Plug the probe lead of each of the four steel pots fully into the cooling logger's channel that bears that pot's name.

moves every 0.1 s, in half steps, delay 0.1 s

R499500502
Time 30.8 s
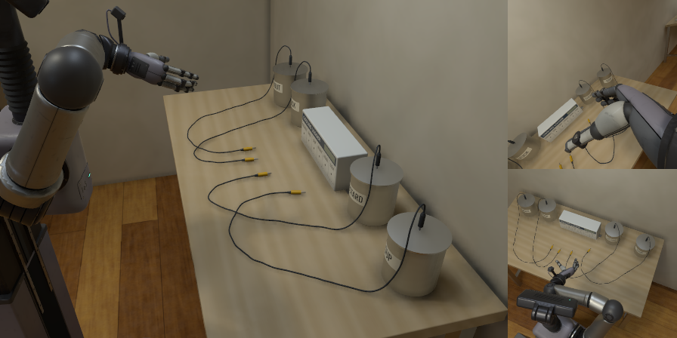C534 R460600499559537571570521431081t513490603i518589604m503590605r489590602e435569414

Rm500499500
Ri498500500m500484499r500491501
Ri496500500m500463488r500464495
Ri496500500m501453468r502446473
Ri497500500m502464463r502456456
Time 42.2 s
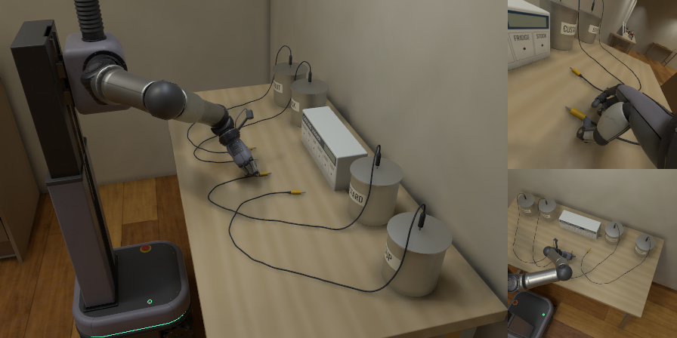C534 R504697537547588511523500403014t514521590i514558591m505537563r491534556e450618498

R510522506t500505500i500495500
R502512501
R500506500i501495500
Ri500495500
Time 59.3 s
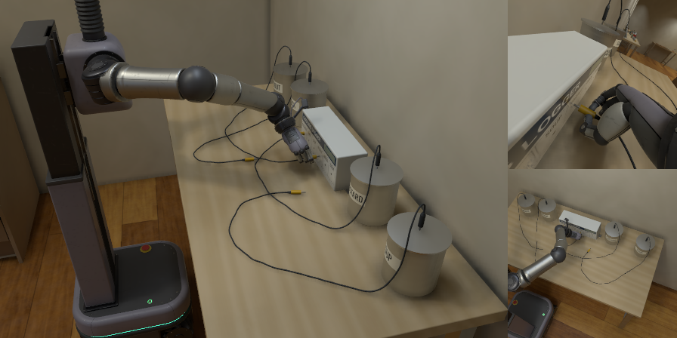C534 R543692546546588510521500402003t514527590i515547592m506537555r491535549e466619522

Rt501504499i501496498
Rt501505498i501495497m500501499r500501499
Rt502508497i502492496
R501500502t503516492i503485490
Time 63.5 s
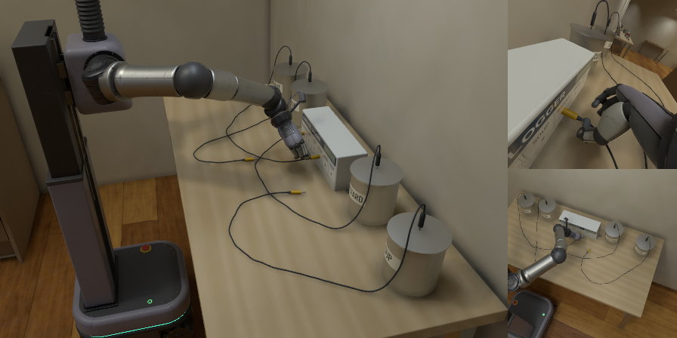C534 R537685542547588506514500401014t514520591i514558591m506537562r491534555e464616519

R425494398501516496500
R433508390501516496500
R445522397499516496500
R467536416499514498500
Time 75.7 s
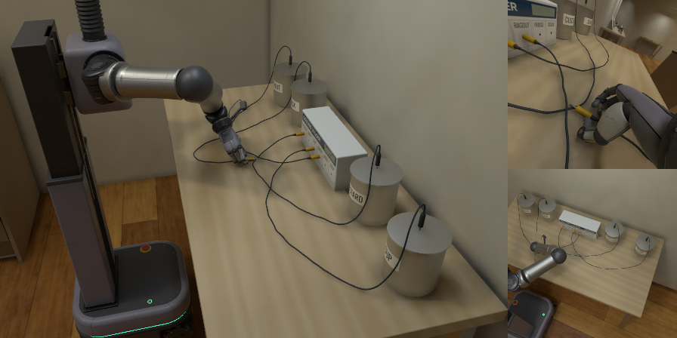C534 R495699558547588506512500401013t514522590i514558591m506537562r491534556e465619521

R501504502t500502500i500495500
hold
Rt500502500i501496500
Ri501496500
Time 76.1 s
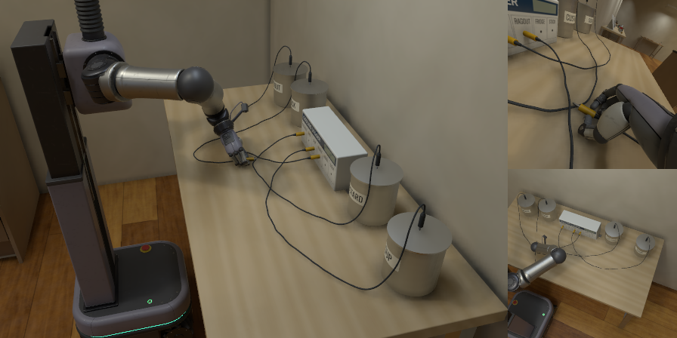C534 R496701558547588506512500401006t515525590i515552591m506537562r491534556e466619521

R498502501t500503501i501496501
Ri500496501
R498496501t499500500i500499500
R500490500t500503498i500497497m500500498r500500498
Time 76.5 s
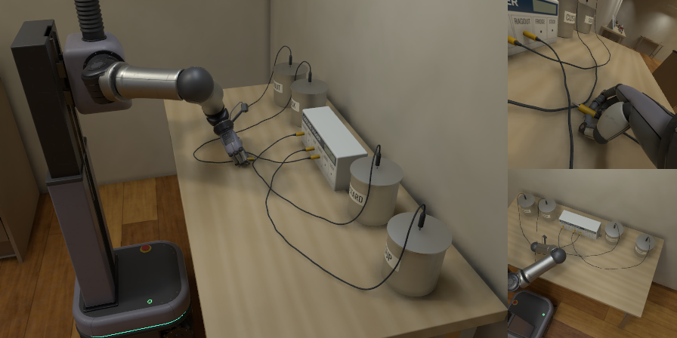C534 R495701558547588506512500401003t515527591i516548592m506537562r491534556e466619521

R501478502t500506497i501495496m500500497
R499466502t500504498i500497498r500500497
R497462503t500501499i500499499m500500497
R498466501m500500497r500500498
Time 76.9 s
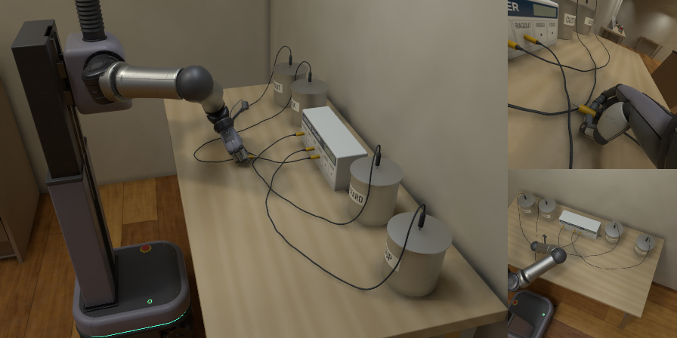C534 R496698558547588506512500401002t515527590i516548591m506537560r491534553e465618520

R499478502r500500498
Rt501503499i501497499m500500497r500500498
R499496502
hold
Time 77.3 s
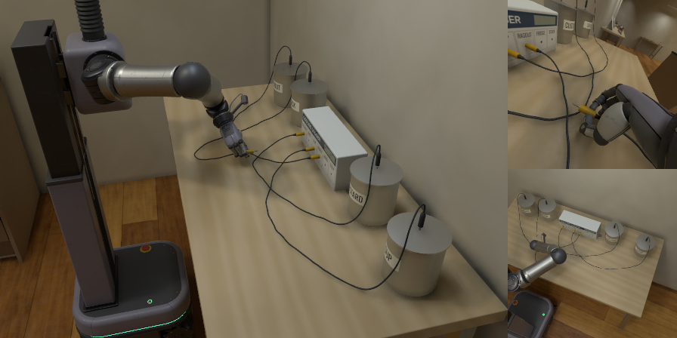C534 R495694558547588506512500401003t515527590i516548591m506537557r491534551e464616519

Rr500501499
hold
R505492495
R516480481
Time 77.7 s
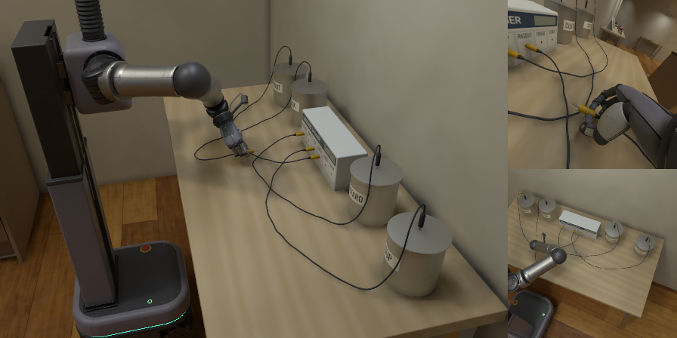C534 R496694558547588506512500401003t515527590i516548591m506537555r491535550e464615519

R533466462500498500500
R550456439
R564456423500496500500
R573468410e453498432
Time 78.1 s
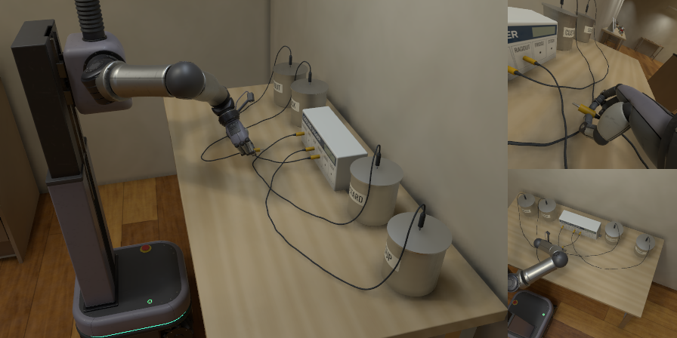C534 R502688551547588506513500401003t515527590i516548591m506537555r491535550e460613513

R578482406498496501500e457506439
R580492404499496502500e464514452
R583498407498496501500t500504499i500497499
R585504409500496500500i500496499r500500499
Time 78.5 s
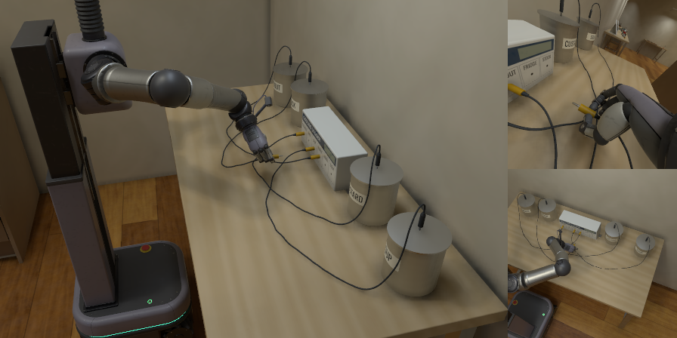C534 R515685535545589507515500401003t515527590i516548591m506537555r491535550e453613503

R591510422500496500500t500505498m500501499r500501498
R599518438500496500500t501506498i501495498m500501498
R600524463i501494497
R592526488t501507497i501493496
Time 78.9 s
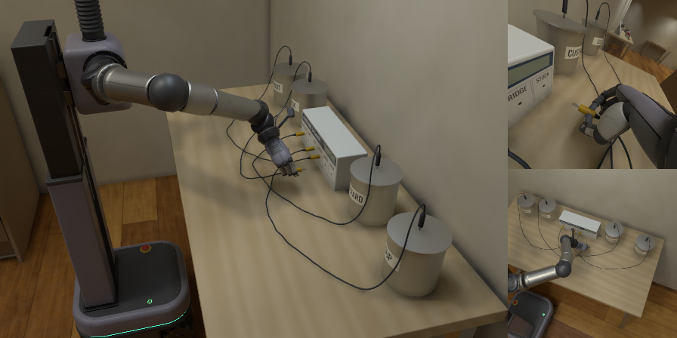C534 R532688521545589508517500402002t515528590i516548592m506538554r491536548e452615501

R570522506r500500499
R545516513t501507497i502492496m500500499
R523508510
R510502506t500505499i501495498
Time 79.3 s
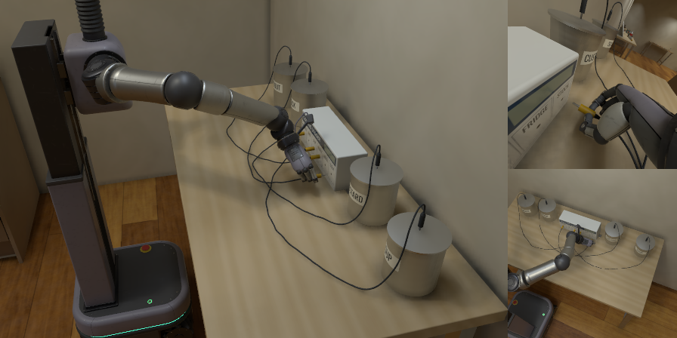C534 R543692521545589508518500402002t515528590i516547592m506538553r491536547e459618510

Rt500503499i499497498
Rm500500502r500500501
Rr500500502
hold
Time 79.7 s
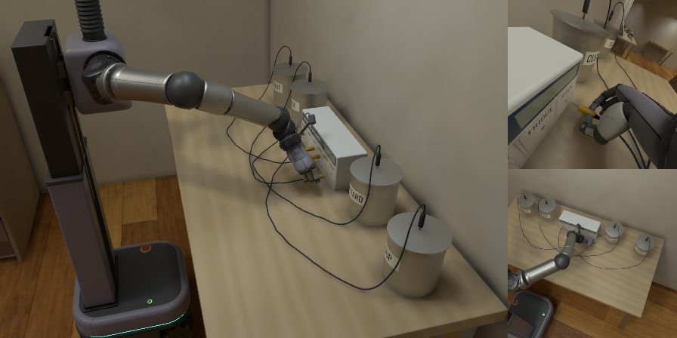C534 R544692521545589508518500402002t515528590i515548592m506538553r491536547e461618511

hold
R503498503500496500500
R505496505498494501500
R510496506498494501500
R512496505
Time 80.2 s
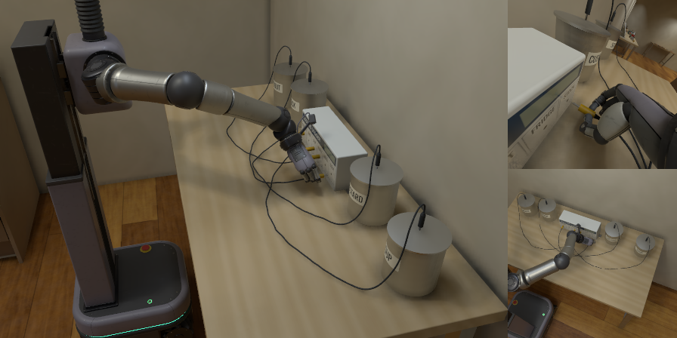C534 R545692522545589509520500402002t515528590i515548592m506538554r491536549e461618512

R512496505500498500500
R512498505
R510498506
R507498504
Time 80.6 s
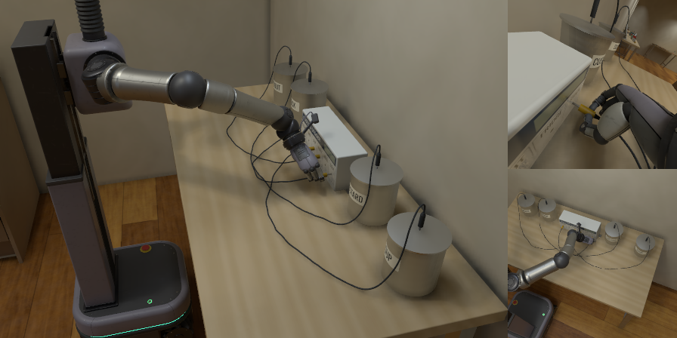C534 R547692522544589509521500402002t515528590i515548592m506538554r491536549e462619513

hold
Rm500499501r500499501
Rt501504498i501495498r500499500
Rt501505498i501494498m500500499r500500499
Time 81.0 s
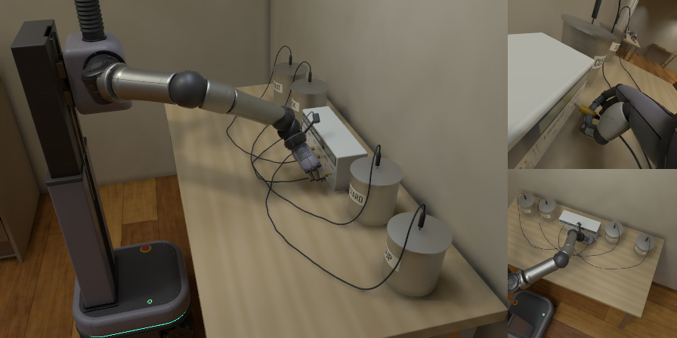C534 R548692523544589509521500402002t514528590i515548592m506537555r491535549e462619514

Rt501507498i501493497
Rt502513494i503487492m499500500
R503498503500502500500t504521487i505480485
R505498505500504500500t504525482i506477480m499500500
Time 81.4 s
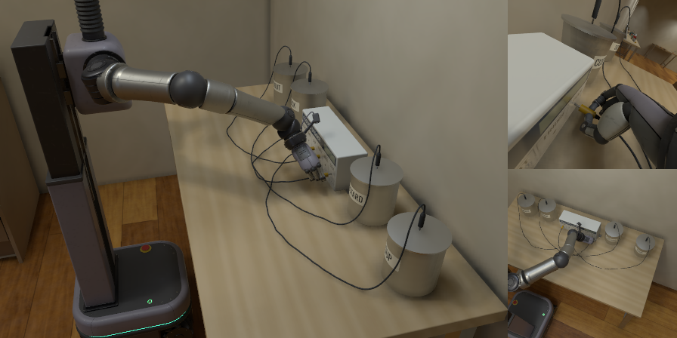C534 R548692523544589509521500402001t514529590i515547592m505537554r491536548e462619514

R510498506500506500500m500501499
R512498507500508500500t505525482i506477480r500500499
R517498508500510500500t505525482
R517500508500510500500m500500499
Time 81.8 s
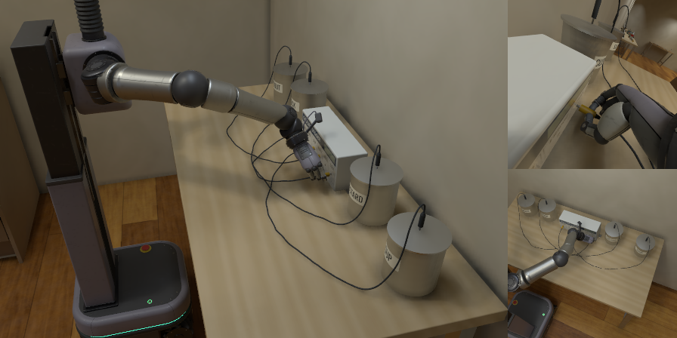C534 R549692523544589508517500402001t514529590i515547592m505538554r491536548e463620516

R519498507499510498500
R521500509499508498500
R522500511500508500500
R524500512500506500500
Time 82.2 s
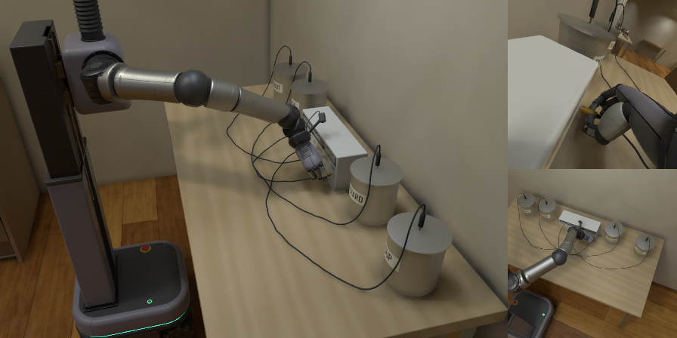C534 R550692523545589505511499401000t511530590i515547592m505538553r491536547e465621520

R526500512500504500500
hold
hold
hold
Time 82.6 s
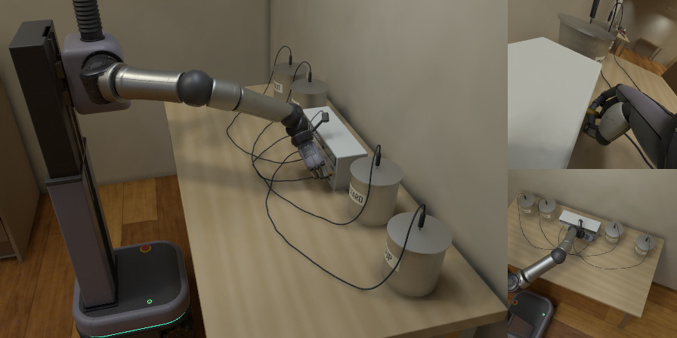C534 R552692524545589504509500400000t510530589i515547591m505538553r491536547e466622522

hold
hold
R507498504500494500500
R498498501500488500500
R494498500500486500500
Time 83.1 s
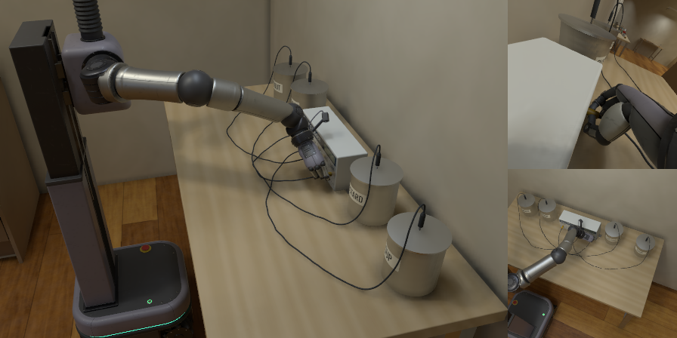C534 R552692524545589504510500401000t510531589i515547591m505538553r491536547e466622522

R492498500500488500500
R492498500500492500500
hold
Rt505521486i505479484m500500499r500501499
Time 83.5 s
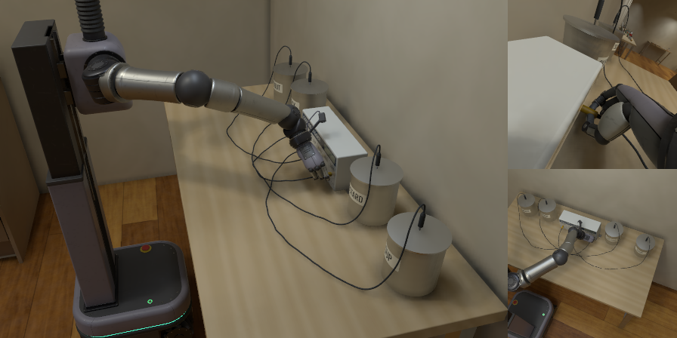C534 R551692523545589507516500401000t513530590i516547591m505538553r491536547e465620518

Rt504517490i504482488
Rt503518489
Rt504520487i505480485
R496498501t502511494i502489493
R496498501t501500500i500499500
R498498501t500499500i499501500
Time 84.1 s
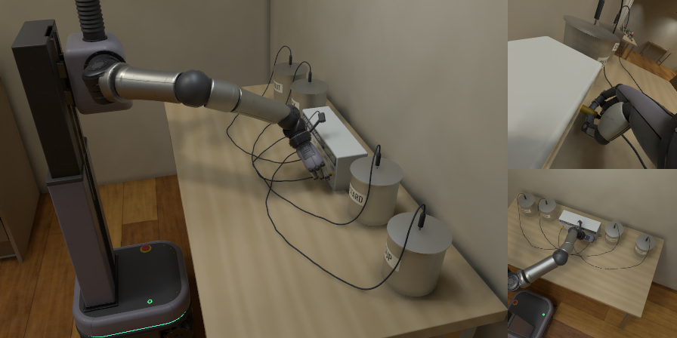C534 R551692523545589507517500401001t513529590i516547592m505538552r491537546e464620518

Rt500498500i499502500
Rt500497499i500503499
Rt500493500i499508499m500499503r500499502
R496496501t501491501i499509499m500499505r500498505
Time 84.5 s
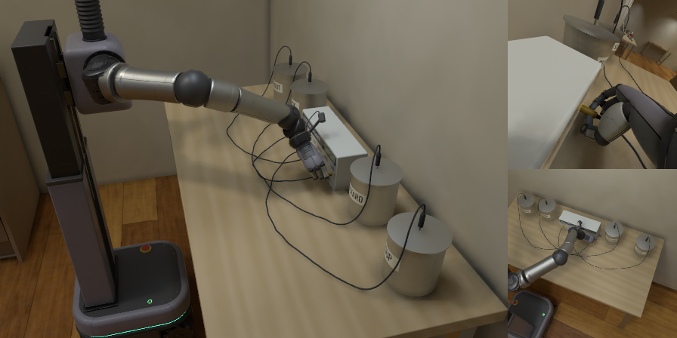C534 R551692523545589507517500401005t513526590i515551592m505538552r491537546e464620518

R490494501t501495501i499506500m500500506r500498506
R483484498t501499500m500500505r500498506
R476472496m500500505r500499504
R465452493t500493500i499509500m500500504r500500503
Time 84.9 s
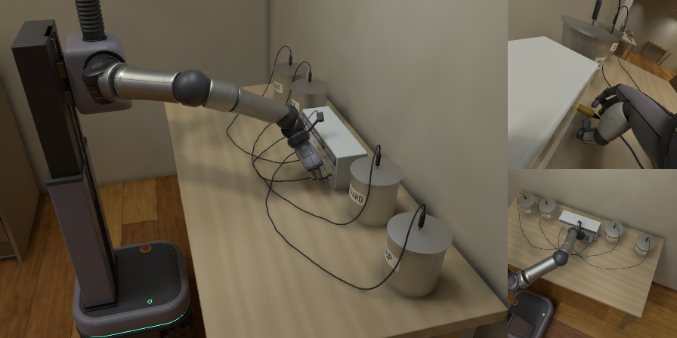C534 R550691523545589508517500401015t514520590i514558592m505537559r491534553e464619517

R450436491499498498500t499486505i498517507m500500503
R434426493501494496500t499483511i498522513r500500501e445468426
R421428501501494496500t499480512i499523510
R413434509501494496500t501482508i501515504
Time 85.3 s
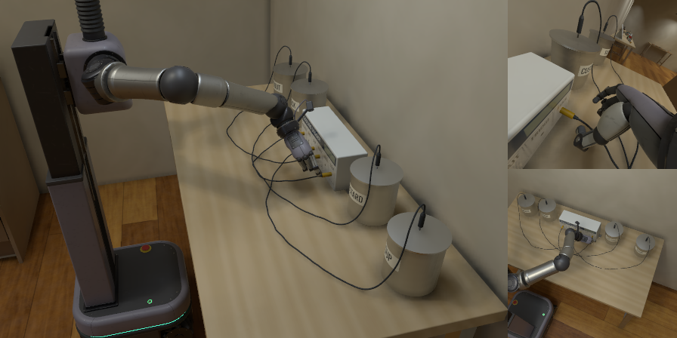C534 R541680522546588508519500402039t513506598i512579602m505537562r491534555e458614508

R408444519501494496500t500487503
R411452522501494496500
R416460521501494496500
R432470516
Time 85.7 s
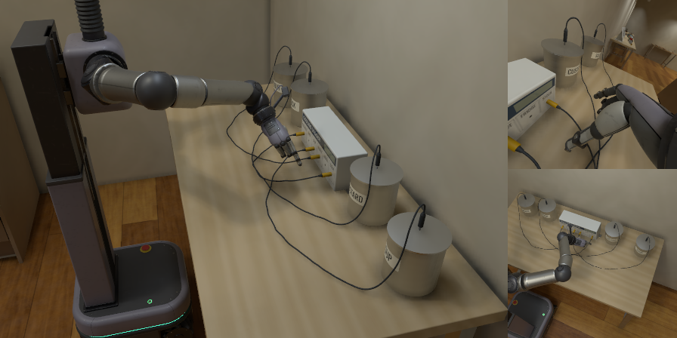C534 R526671524548587511522500402060t513490603i513589604m505537562r491534555e446611497

R452478513
R472488510
hold
R495498503
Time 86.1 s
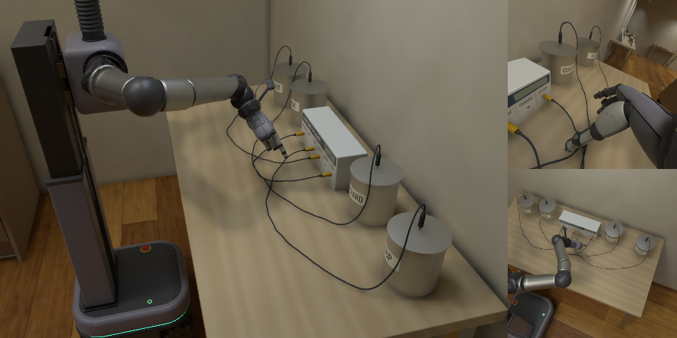C534 R518667526549586512523500403061t513490603i513589604m505537562r491534555e441612492

hold
hold
hold
hold
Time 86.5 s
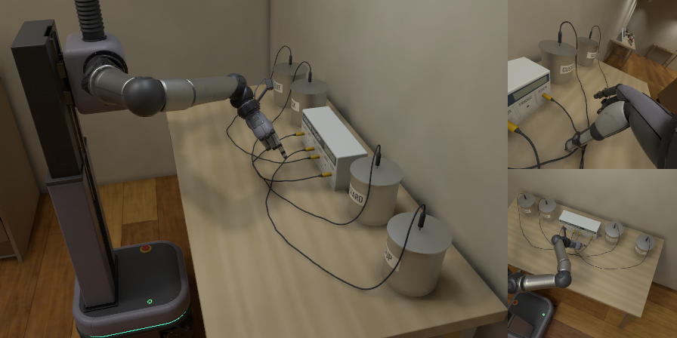C534 R518667526549587511523500403061t513490603i513589604m505537562r491534555e441613491

hold
hold
hold
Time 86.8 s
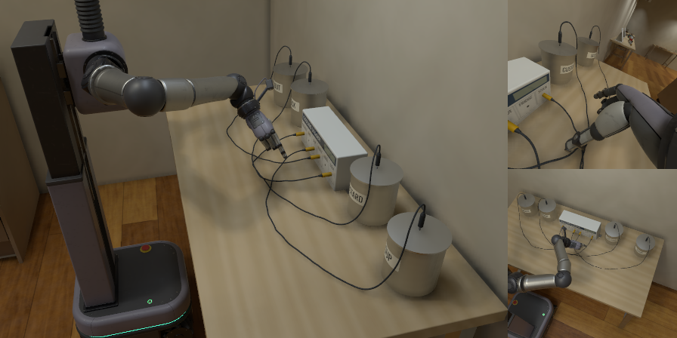C534 R518667526549587511523500403061t513490603i513589604m505537562r491534555e441612491

hold
hold
hold
hold
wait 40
done
